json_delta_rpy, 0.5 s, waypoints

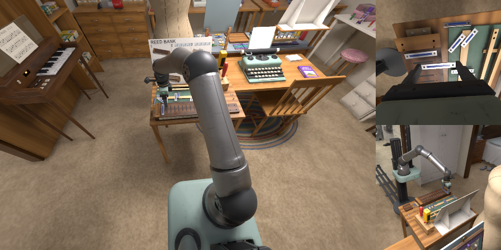R 631 219 840, 1 0 -100, 100 -2 1, 88. Camera 4 143 1452, 57 -5 -82, -10 -100 0

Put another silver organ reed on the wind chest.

{"arm": {"position": {"x": -46.7, "y": 1.7, "z": -17.7}, "rotation": {"roll": -0.1, "pitch": 0.6, "yaw": 1.3}, "grip": 0.71}}
